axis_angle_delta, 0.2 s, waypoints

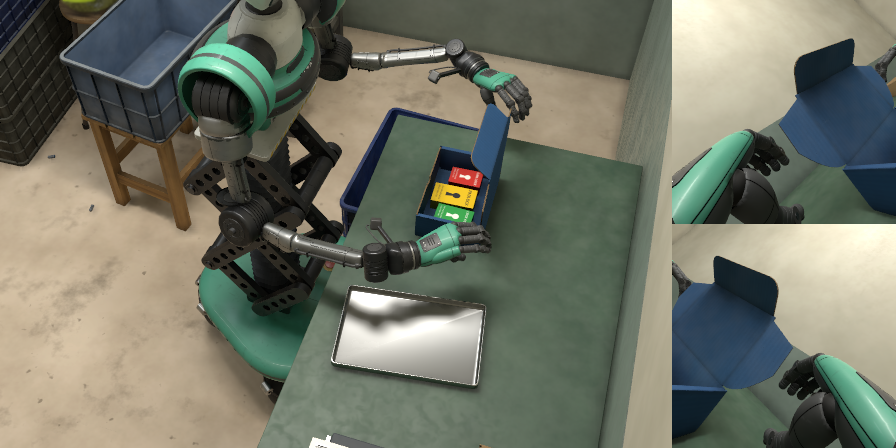R 564 -190 963, 60 47 -65, 50 41 76, 50, tips 15 14 124, 21 79 125, 4 79 125, -12 80 122, -28 82 109. L 535 210 967, 63 -42 -65, -55 35 -76, 50, tips 15 -15 125, 21 -79 126, 4 -80 126, -12 -80 121, -27 -82 109. Base. Camera 776 -1335 2409, -27 58 -77, 92 39 -3

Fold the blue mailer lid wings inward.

right position: -0.3 1.3 0.0; rotation: -0.05 0.28 -0.96 0.3; gripper: 5.0; thumb: 0.0 0.0 0.0; index: 0.0 0.0 0.0; middle: 0.0 -0.1 0.0; ring: 0.0 0.0 0.0; little: 0.0 0.0 0.0
left position: 0.1 -1.6 0.1; rotation: -0.01 -0.35 0.94 3.2; gripper: 5.0; thumb: 0.0 0.0 0.0; index: 0.0 0.0 0.0; middle: 0.0 0.0 0.0; ring: 0.0 0.0 0.0; little: 0.0 0.0 0.0
